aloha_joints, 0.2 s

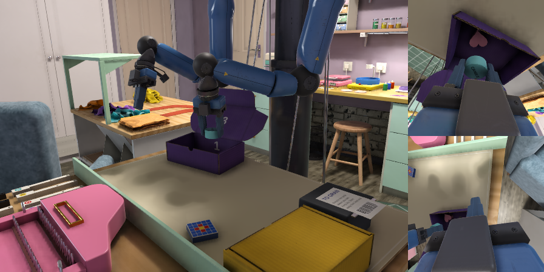R joints 25 -7 128 24 -98 -17, 460 -290 206, 46 21 -86, 5 -98 -21, 0. L joints -42 6 103 9 -113 60, 349 -55 123, -18 -6 -98, 26 -97 1, 49. Torso joints 734. Base. Camera 1150 607 423, -72 -63 -29, -65 76 -3
[-0.728, 0.106, 1.791, 0.162, -1.974, 1.046, 0.52, 0.441, -0.121, 2.227, 0.410, -1.716, -0.299, 0.00, 0.734, 0.000, 0.000, 0.000]

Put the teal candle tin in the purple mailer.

[-0.842, 0.114, 1.772, 0.186, -1.955, 1.202, 0.50, 0.441, -0.122, 2.228, 0.411, -1.716, -0.299, 0.00, 0.734, 0.000, 0.000, 0.000]
